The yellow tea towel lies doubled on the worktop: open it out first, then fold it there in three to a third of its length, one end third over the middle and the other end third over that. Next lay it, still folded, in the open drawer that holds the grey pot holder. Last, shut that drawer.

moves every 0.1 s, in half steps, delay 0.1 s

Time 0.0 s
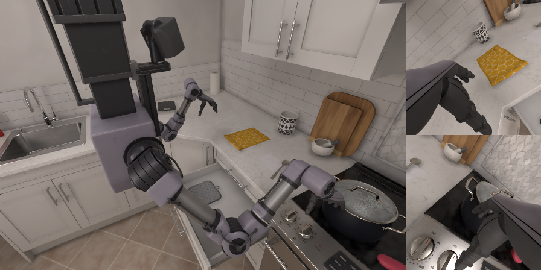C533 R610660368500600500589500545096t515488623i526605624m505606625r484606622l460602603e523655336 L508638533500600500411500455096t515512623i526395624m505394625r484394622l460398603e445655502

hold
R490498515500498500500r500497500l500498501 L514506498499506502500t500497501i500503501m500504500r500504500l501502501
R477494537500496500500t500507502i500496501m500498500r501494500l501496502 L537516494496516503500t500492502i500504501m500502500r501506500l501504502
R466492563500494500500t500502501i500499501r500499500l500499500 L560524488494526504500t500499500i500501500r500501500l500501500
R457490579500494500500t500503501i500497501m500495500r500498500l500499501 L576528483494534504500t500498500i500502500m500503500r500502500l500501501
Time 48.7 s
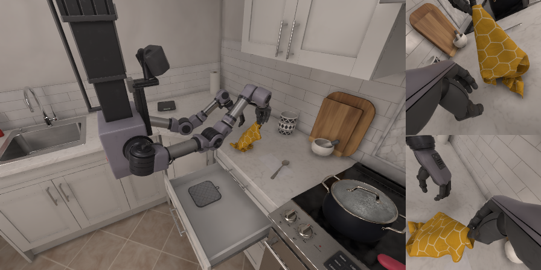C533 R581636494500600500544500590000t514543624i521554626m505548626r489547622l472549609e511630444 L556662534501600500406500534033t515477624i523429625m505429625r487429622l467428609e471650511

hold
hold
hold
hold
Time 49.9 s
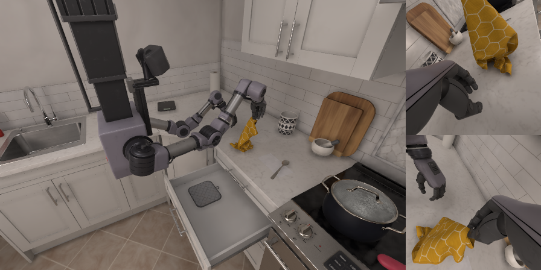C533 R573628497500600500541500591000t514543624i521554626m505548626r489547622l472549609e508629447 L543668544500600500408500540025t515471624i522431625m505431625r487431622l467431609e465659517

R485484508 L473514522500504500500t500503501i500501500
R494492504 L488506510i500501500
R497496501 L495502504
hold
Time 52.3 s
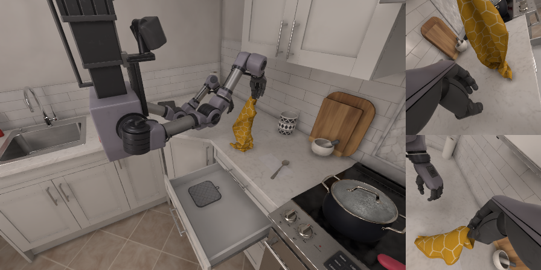C533 R570597499500600500540500592000t514543624i521554626m505548626r489547622l472549609e507601449 L538642548500600500409500542027t515474624i522432625m505431625r487431622l467431609e462636522

R500456500e500456500 L500456500e500456500
R500458500e500458500 L500456500e500456500
R500458500e500460500 L500458500e500458500
R500460500e500462500 L500460500e500460500
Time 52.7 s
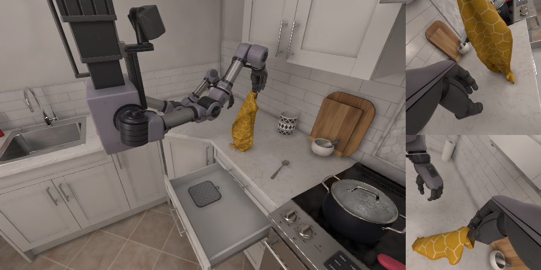C533 R570588499500600500540500592000t514543624i521554626m505548626r489547622l472549609e507592449 L538633548500600500409500542027t515474624i522432625m505431625r487431622l467431609e462627522

R500460500e500460500 L500460500e499460502
R500458500e500460500 L500460500e499458502
R500454500e500456500 L500456500e499456502
R500458500e500458500 L500458500e500458500
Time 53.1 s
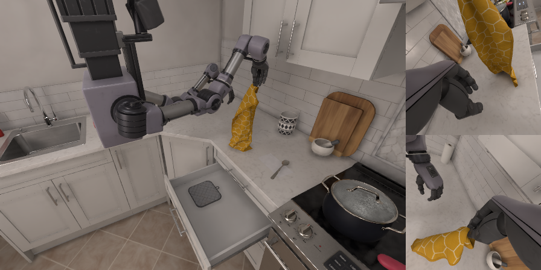C533 R570580499500600500540500592000t514543624i521554626m505548626r489547622l472549609e507583449 L538625548500600500409500542027t515474624i522432625m505431625r487431622l467431609e462619522

R500460500e500460500 L500458500e500458500
R500460500e500460500 L500460500e500458500
R500458500e500458500 L500458500e500458500
R500456500e500456500 L500456500e500456500
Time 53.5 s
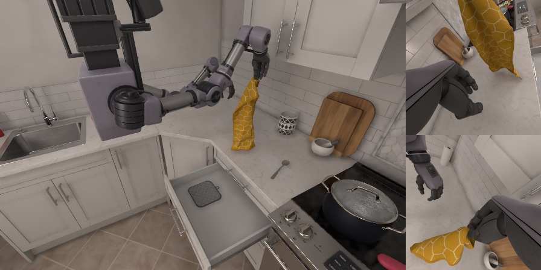C533 R570570499500600500540500592000t514543624i521554626m505548626r489547622l472549609e507572449 L538615548500600500409500542027t515474624i522432625m505431625r487431622l467431609e462608522

R500454500e500456500 L500456500e500456500
R500456500e500456500 L500456500e500456500
R500458500e500458500 L500458500e500456500
R500456500e500458500 L500456500e500456500
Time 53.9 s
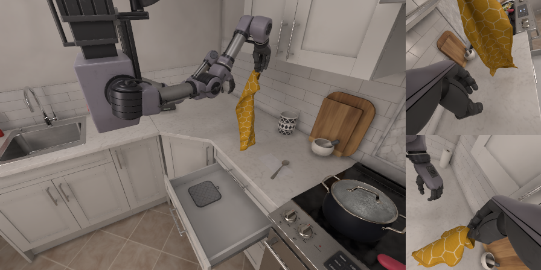C533 R570562499500600500540500592000t514543624i521554626m505548626r489547622l472549609e507565449 L538607548500600500409500542027t515474624i522432625m505431625r487431622l467431609e462601522

R500456500e500458500 L500458500e500456500
R500454500e500456500 L500456500e500456500
R500458500e500458500 L500458500e500456500
R500458500e500458500 L500456500e500456500
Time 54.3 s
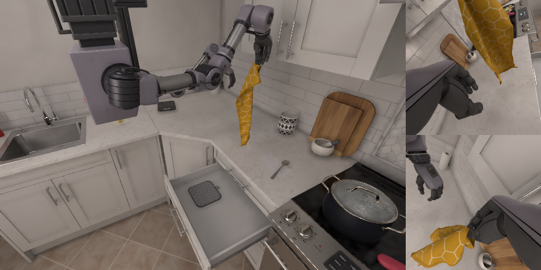C533 R570552499500600500540500592000t514543624i521554626m505548626r489547622l472549609e507554449 L538597548500600500409500542027t515474624i522432625m505431625r487431622l467431609e462590522

R500458500e500458500 L500458500e500456500
R500460500e500460500 L500460500e498458499
R500468500e498468499 L500470500e496464498
R500478500e498478499 L498478499e498474499
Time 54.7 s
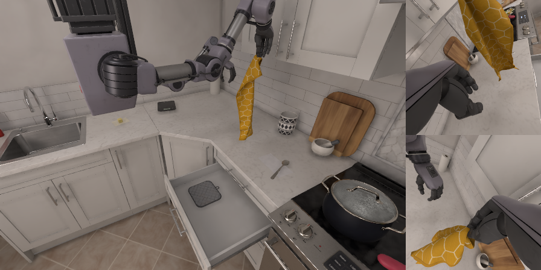C533 R570544499500600500540500592000t514543624i521554626m505548626r489547622l472549609e507546449 L538589548500600500409500542027t515474624i522432625m505431625r487431622l467431609e461581522

R500486500 L500486500e500484500
R500494500
hold
hold
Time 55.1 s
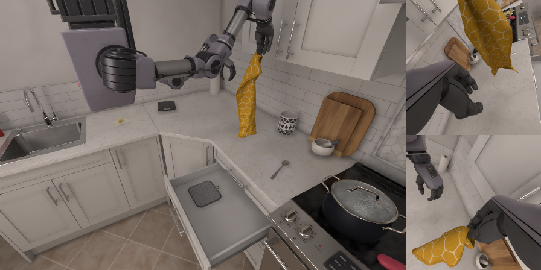C533 R570542499500600500540500592000t514543624i521554626m505548626r489547622l472549609e507544449 L538587548500600500409500542027t515474624i522432625m505431625r487431622l467431609e461579521

hold
R500498500 L500498500
hold
L500498500
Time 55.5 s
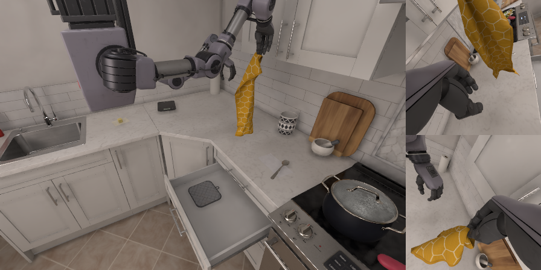C533 R570542499500600500540500592000t514543624i521554626m505548626r489547622l472549609e507544449 L538587548500600500409500542027t515474624i522432625m505431625r487431622l467431609e461579522

hold
hold
hold
hold
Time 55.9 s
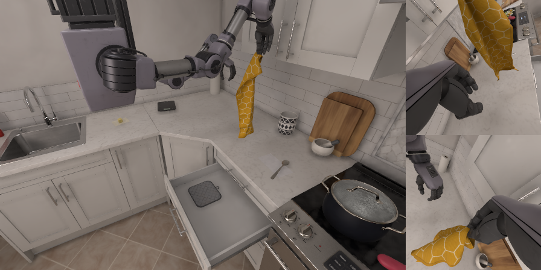C533 R570542499500600500540500592000t514543624i521554626m505548626r489547622l472549609e507544449 L538587548500600500409500542027t515474624i522432625m505431625r487431622l467431609e461579522

hold
hold
hold
hold
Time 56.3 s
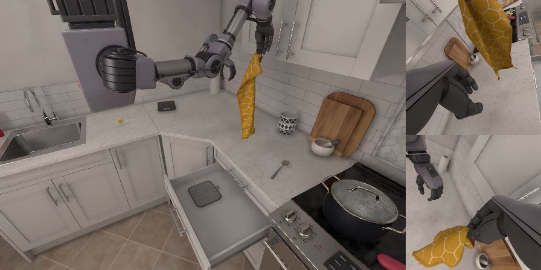C533 R570542499500600500540500592000t514543624i521554626m505548626r489547622l472549609e507544449 L538587548500600500409500542027t515474624i522432625m505431625r487431622l467431609e461579522

hold
hold
hold
hold
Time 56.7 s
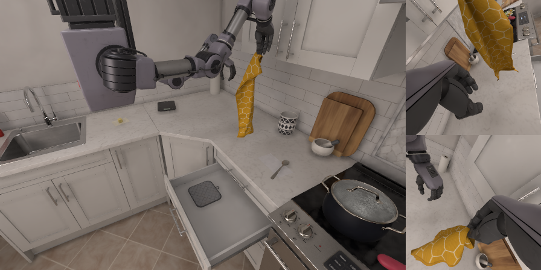C533 R570542499500600500540500592000t514543624i521554626m505548626r489547622l472549609e507544449 L538587548500600500409500542027t515474624i522432625m505431625r487431622l467431609e461579522

hold
hold
hold
hold
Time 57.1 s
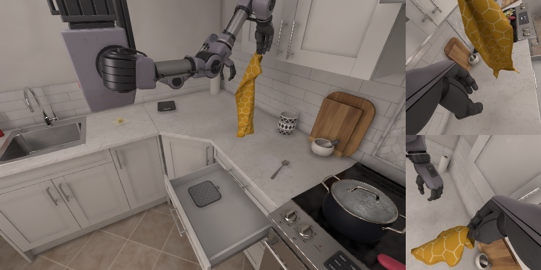C533 R570542499500600500540500592000t514543624i521554626m505548626r489547622l472549609e507544449 L538587548500600500409500542027t515474624i522432625m505431625r487431622l467431609e461579522

R500510500503500499500
R498520499506500496500
R498532499509500496500
R498536499511500496500
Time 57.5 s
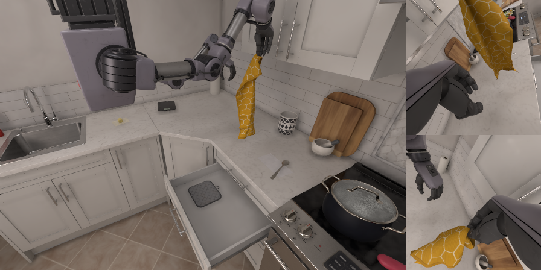C533 R570545499502600502540497592000t514543624i521554626m505548626r489547622l472549609e507547449 L538587548500600500409500542027t515474624i522432625m505431625r487431622l467431609e461579522

R500528500
R501518498504500500500
R500508500503500499500
hold
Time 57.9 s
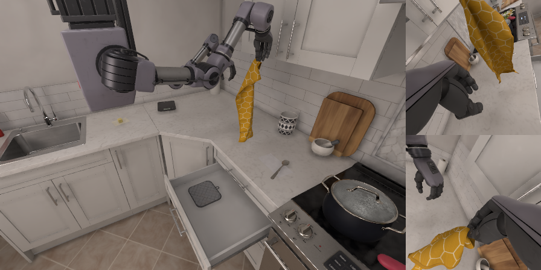C533 R570550499503600507540492591000t514543624i521554626m505548626r489547622l472549609e505555448 L538587548500600500409500542027t515474624i522432625m505431625r487431622l467431609e461579522

hold
hold
hold
hold
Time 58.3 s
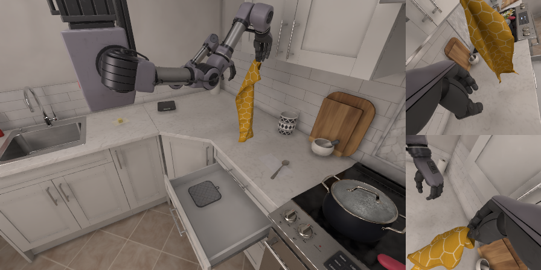C533 R570550499503600508540492591000t514543624i521554626m505548626r489547622l472549609e505556448 L538587548500600500409500542027t515474624i522432625m505431625r487431622l467431609e461579522

hold
hold
R502500496 B500501500
R503500495 B500502501
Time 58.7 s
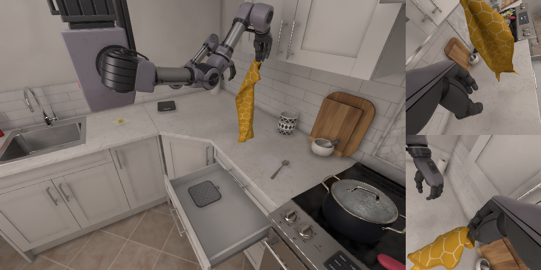C533 R570550499503600507540492591000t514543624i521554626m505548626r489547622l472549609e505556448 L538587548500600500409500542027t515474624i522432625m505431625r487431622l467431609e461579522

R505500491 B500503502
R504500488 B501503502
R506500483 B501504503
R508500479500502500500 B501506504
